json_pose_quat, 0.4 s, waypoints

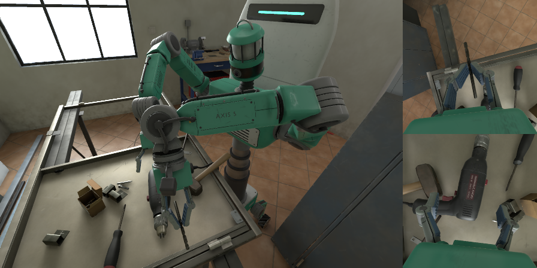R 537 13 116, 17 38 -91, 90 -43 -1, 106. L 617 285 216, 16 43 -89, 94 -35 0, 7. Base. Camera 732 479 602, -54 -62 -57, -76 65 1
{"right": {"position": [0.537, 0.013, 0.116], "rotation": [0.117, -0.827, -0.520, -0.178], "gripper": 0.106}, "left": {"position": [0.617, 0.285, 0.216], "rotation": [0.136, -0.799, -0.552, -0.195], "gripper": 0.007}, "base": [0.000, 0.000, 0.000]}

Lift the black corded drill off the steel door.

{"right": {"position": [0.551, 0.043, 0.108], "rotation": [0.117, -0.827, -0.519, -0.182]}, "left": {"position": [0.618, 0.321, 0.222], "rotation": [0.143, -0.782, -0.575, -0.194], "gripper": 0.000}}
